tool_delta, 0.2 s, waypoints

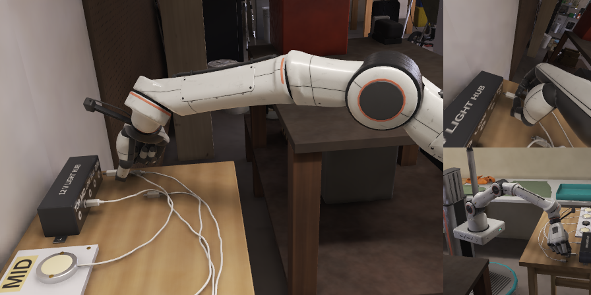R -273 481 905, -41 91 -1, -1 0 100, 0, tips 24 56 154, 26 81 156, 9 64 89, -14 60 79, -31 60 72. Camera 503, -3 42 91, 100 6 0

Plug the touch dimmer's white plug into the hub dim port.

R505500502500501501501t502509495i502491495m500500500r500500500l501500500
